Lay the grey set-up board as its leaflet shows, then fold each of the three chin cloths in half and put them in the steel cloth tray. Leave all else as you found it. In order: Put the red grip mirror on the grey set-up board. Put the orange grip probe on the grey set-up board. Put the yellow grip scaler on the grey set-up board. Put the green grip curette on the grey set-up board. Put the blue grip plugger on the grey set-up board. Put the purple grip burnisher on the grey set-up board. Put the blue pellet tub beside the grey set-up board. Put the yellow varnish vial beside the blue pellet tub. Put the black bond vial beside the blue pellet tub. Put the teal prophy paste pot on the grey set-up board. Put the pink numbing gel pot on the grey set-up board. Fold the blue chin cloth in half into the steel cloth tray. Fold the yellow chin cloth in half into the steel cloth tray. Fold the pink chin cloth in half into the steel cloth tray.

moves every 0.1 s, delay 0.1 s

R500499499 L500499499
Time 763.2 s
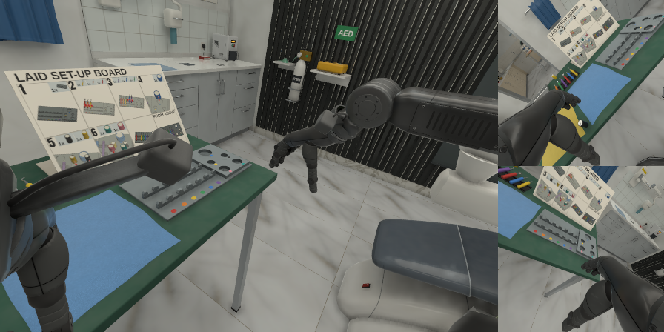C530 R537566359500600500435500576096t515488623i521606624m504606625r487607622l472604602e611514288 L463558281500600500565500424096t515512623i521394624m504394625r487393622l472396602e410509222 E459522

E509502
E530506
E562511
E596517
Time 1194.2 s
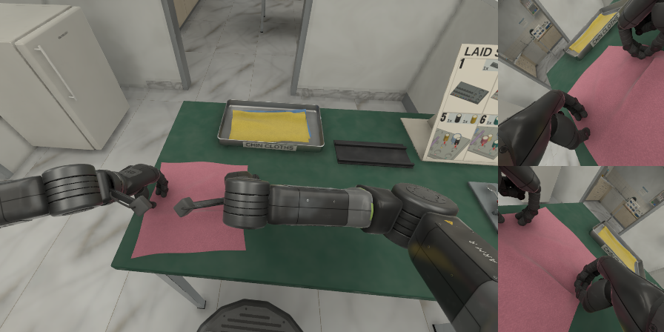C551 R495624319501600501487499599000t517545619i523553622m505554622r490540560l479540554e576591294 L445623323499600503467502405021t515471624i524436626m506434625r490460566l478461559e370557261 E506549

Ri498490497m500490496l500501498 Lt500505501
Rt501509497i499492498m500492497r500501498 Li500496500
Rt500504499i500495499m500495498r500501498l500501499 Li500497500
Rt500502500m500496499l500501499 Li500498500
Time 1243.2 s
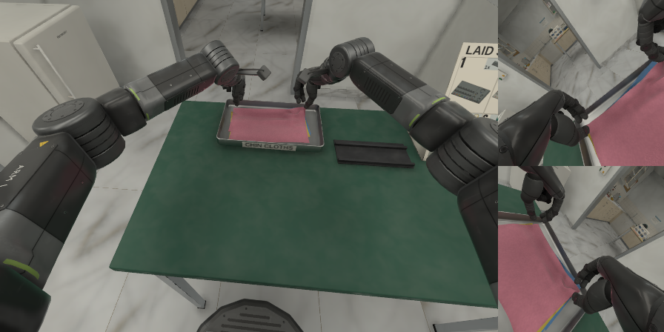C552 R546607398502600507458494591015t515532624i524562625m506562625r490540566l479539560e586562301 L494609404499599512485511402010t515466624i523441625m506440626r490460566l478461559e436563316 E506549

R501509509 L500513508
R501509506 L500512505
R501509503 L501510502
R500506500 L500507500
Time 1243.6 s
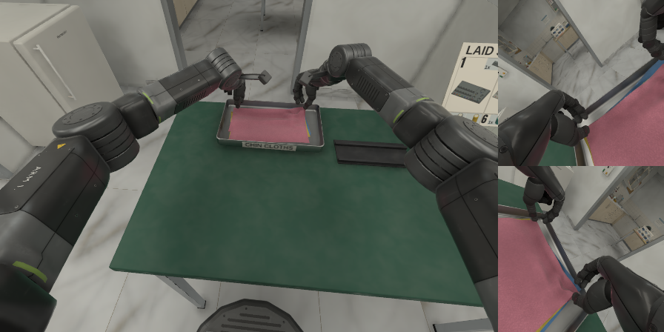C552 R547612403502600507456495589015t515532624i524562625m506562625r490540566l479539560e579563303 L494615408499599512486512402010t515466624i523441625m506440626r490460566l478461559e441565316 E506549

R500503499 L499504499
R499501498
hold
hold
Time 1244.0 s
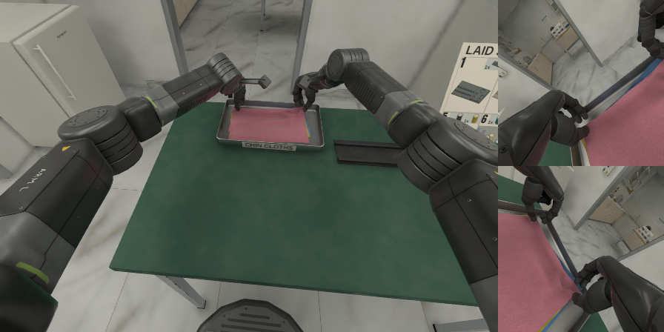C552 R547614403502600507456494589015t515532624i524562625m506562625r490540566l479539560e577564303 L494617408499599512486512402010t515466624i523441625m506440626r490460566l478461559e442567316 E506549

hold
R500499498 L500500498
R500500498
R500501499 L500502499499499500500
R500502499 L500503499
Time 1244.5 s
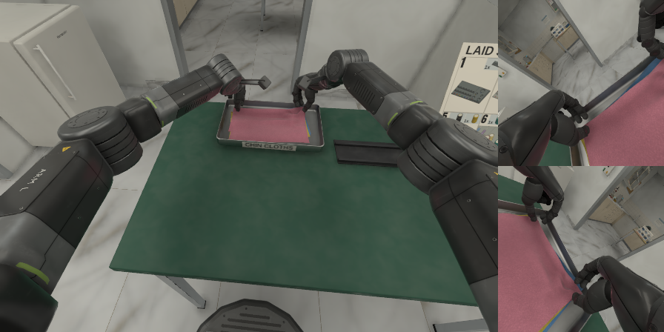C552 R547615403502600507456494590015t515532624i524562625m506562625r490540566l479539560e577564303 L494618408499599512486512402010t515466624i523441625m506440626r490460566l478461559e442567316 E506549

R500503498 L501504498499500500500e505498500
R501504498 L500504498
R500503498 L500502499499500500500
R500502498 L500503498
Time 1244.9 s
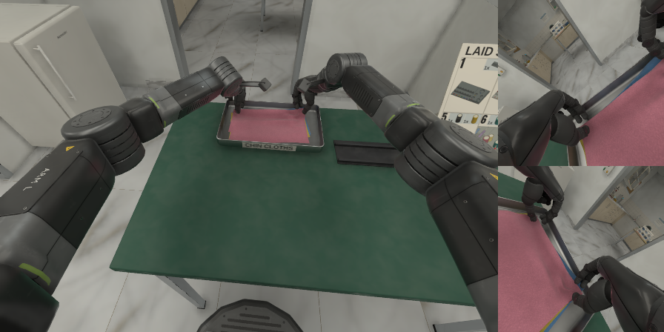C552 R547617404502600507456494590015t515532624i524562625m506562625r490540566l479539560e576565303 L494620408499599511487511401010t515466624i523441625m506440626r490460566l478461559e443567316 E506549

R500501499
L499500499
R499499498
hold
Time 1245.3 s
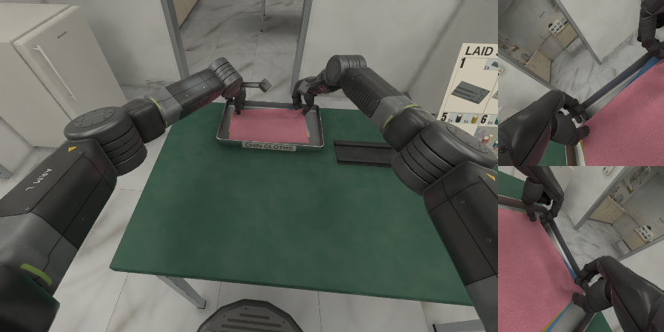C552 R547618404502600507456494590015t515532624i524562625m506562625r490540566l479539560e575565303 L494621408499600510487510401010t515466624i523441625m506440626r490460566l478461559e444567316 E506549

L500499498
hold
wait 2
L499499498499500500500
hold
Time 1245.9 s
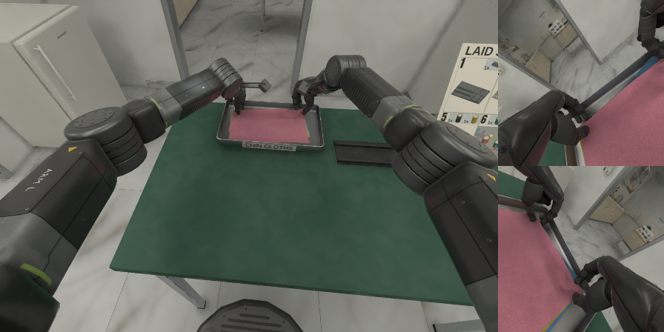C552 R547618404502600507456494590015t515532624i524562625m506562625r490540566l479539560e576566303 L494621408499600510487510401010t515466624i523441625m506440626r490460566l478461559e444567316 E506549

L500499498499500500500
L500500497498500500500
L500500496497500500500
L500499495497500500500
